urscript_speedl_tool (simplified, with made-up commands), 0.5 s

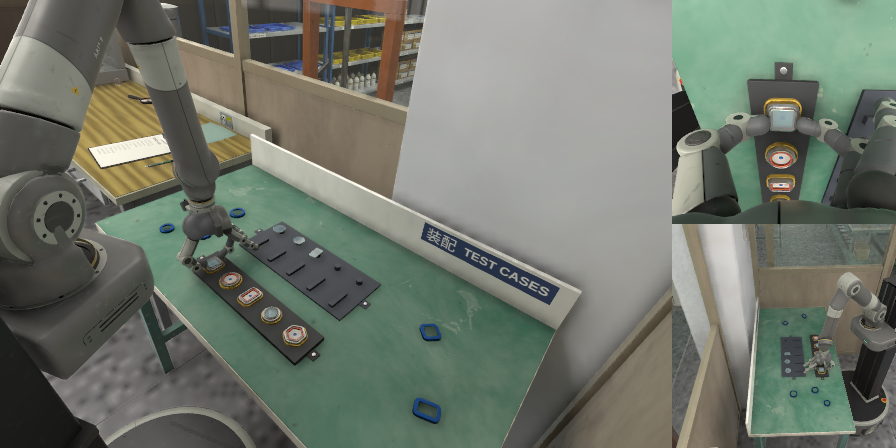R -290 662 720, 0 100 0, 68 0 73, 32, tips 0 -29 158, 30 117 163, 0 26 160, -30 117 164. Base. Camera 685, 4 58 81, 100 -6 0

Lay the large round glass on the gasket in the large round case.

speedl(in_tool([-0.001, 0.050, -0.055, 0.00, 0.00, 0.12]), a=5)
rq_move(190)
set_thumb([0.000, -0.003, 0.000])
set_index([0.000, 0.009, -0.007])
set_middle([0.000, 0.003, 0.000])
set_ring([0.000, 0.008, -0.007])
set_base([0.000, 0.000, 0.000])
